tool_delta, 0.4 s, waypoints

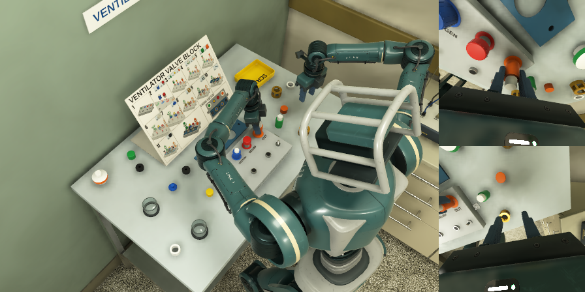R 318 1147 1037, 0 100 1, 75 -1 66, 41. L 139 1227 948, 26 97 -4, 16 0 99, 28. Base. Camera 1299, 0 82 58, 100 1 0

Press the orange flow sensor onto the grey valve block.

L502500506500500500490 B500500500
